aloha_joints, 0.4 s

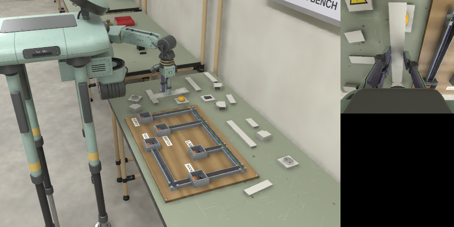R joints -92 107 71 138 -115 -89 -52, 511 94 73, 0 1 -100, 6 -100 -1, 29. Torso joints 611. Base. Camera 50 -1383 876, 26 81 -52, 95 -31 0
[-1.603, 1.876, 1.243, 2.404, -2.006, -1.560, -0.911, 0.24, 0.611, 0.000, 0.000, 0.000]

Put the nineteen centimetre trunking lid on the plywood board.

[-1.299, 1.880, 1.194, 2.485, -2.053, -1.545, -1.287, 0.16, 0.611, 0.000, 0.000, 0.000]
